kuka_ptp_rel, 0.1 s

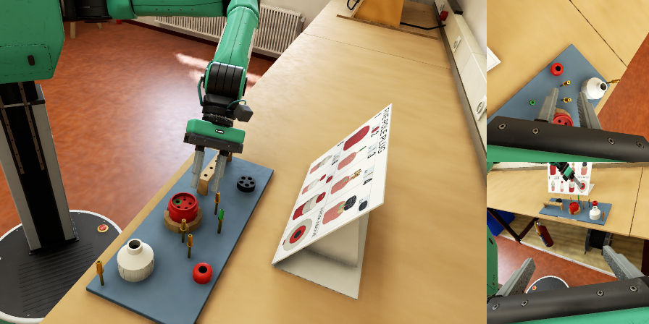R joints 17 71 17 140 -60 70 -12, 371 -232 366, 27 80 -54, 94 -34 -4, 110. L joints 106 62 -115 101 -83 39 23, 676 312 178, 48 -39 -79, -30 -92 27, 32. Torso joints 772. Camera 1153 49 652, -65 47 -60, 50 86 13

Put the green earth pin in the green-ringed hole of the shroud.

R: PTP_REL {A1 0.08, A2 0.04, A3 -0.02, A4 -0.04, A5 0.07, A6 0.00, A7 0.01}
L: PTP_REL {A1 1.71, A2 0.02, A3 -1.83, A4 0.21, A5 -1.33, A6 1.22, A7 -1.57}
